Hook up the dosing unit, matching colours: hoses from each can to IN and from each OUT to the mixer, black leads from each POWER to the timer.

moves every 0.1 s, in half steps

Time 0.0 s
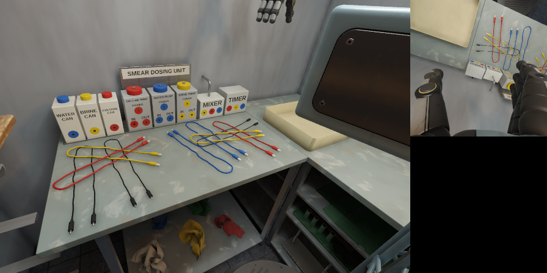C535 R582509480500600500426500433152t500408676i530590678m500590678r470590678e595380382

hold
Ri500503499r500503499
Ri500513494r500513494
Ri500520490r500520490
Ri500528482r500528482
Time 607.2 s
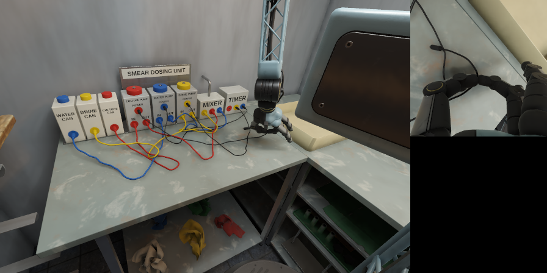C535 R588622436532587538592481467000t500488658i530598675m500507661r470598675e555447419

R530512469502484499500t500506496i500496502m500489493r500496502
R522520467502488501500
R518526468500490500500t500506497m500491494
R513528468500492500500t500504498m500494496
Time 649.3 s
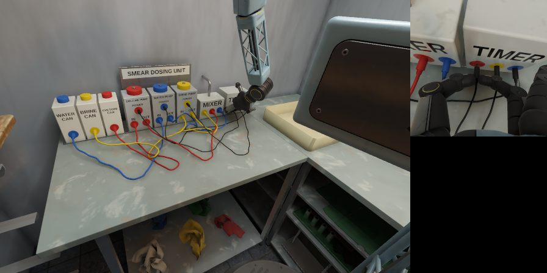C535 R554625495475572565588489546004t500481659i530624657m500509661r470626656e531472414

hold
hold
hold
R497500503
R497498503
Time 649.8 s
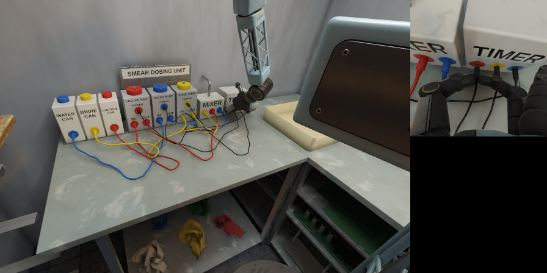C535 R554624495475572565588489546004t500481659i530624657m500509661r470626656e531472414

R496498507
R495498509
R495498509
R495498511
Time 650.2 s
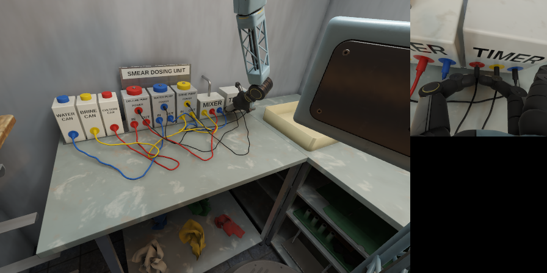C535 R554624495475572565588489546004t500481659i530624657m500509661r470626656e531471414

R492498512
hold
hold
Ri500506494
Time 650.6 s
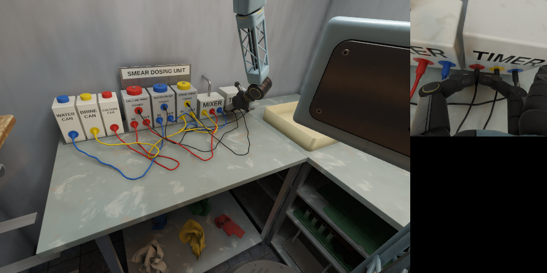C535 R553624496476572565588489546004t500481659i530625657m500509661r470626656e531471414

R499500504500500500500
hold
Ri500501499
Ri500498502
Rt500511493i500498502m500484489
Rt500504498i500500499m500494497
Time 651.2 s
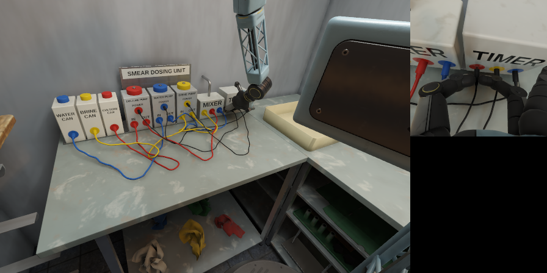C535 R553624496476572565588489546004t500481659i530627655m500509661r470626656e531471414

R499500502t500499500i500502498m500500501
R500500500m500501500
R498500499502500501500t500499500
R500504494516500503500t500498500m500502500
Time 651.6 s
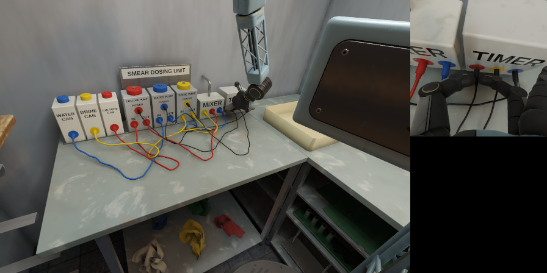C535 R553624496475572565588489546006t500481659i530628654m500510662r470626656e531471414

R503508488530498505500t500496500i500499501m500507499
R504510485541498508500i500498502m500507499r500499501e472586483
R506508487547498510500t500499500i500497503
R508512488544498507500t500501499
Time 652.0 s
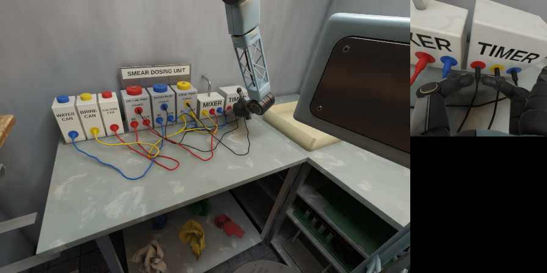C535 R553625494471551581588481543015t500478659i530627655m500516661r470626656e526487411

R505514489536498504500t500503499i500498502
R505510491522498504500
R502508494510500503500t500503500
hold
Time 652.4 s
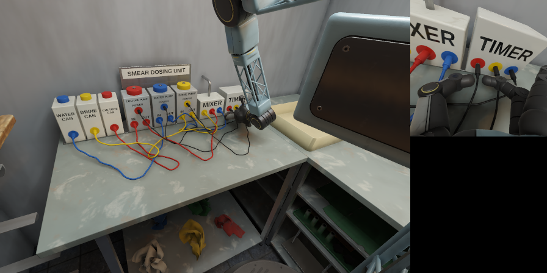C535 R554627493469536588588476541013t500481658i530625657m500517661r470625657e528498410

hold
hold
Rt500503500m500496499
Rt500504500m500494499
Rt500504500
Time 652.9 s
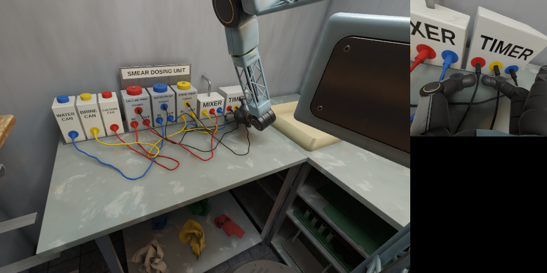C535 R554627492469536588588476541008t500483658i530625657m500514660r470625657e528499410

Rt500504500m500495500
Rt500504500m500495500
Rt500504500m500495500
Rt500504500m500495500
Rt500500499m500498499
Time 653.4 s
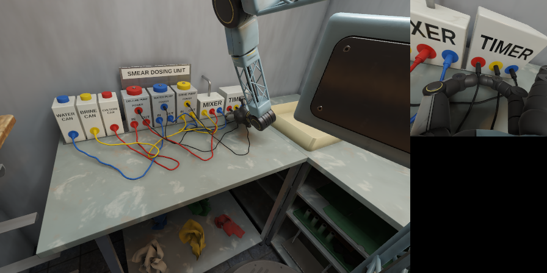C535 R554627492469536588588476541000t500487659i530625657m500510661r470625657e528499410

Rt500510494i500497502m500484490r500497502
Rt500514491i500495505m500479486r500494505
R499498504i500494506m500479486r500493506
R498496506t500514491i500492506m500478485r500492506
